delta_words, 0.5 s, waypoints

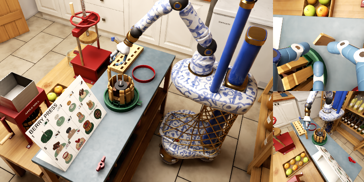R -132 988 1163, -58 79 -19, 60 57 57, 32, tips 0 -24 146, 21 12 147, -21 12 147. Base. Camera 1164, 1 74 67, 100 -1 0

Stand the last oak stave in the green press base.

R left 20 up 3 near 6 tipaway 5 cw 6 tipright 24 open 1t500500500i501500500m500500500 B500500500
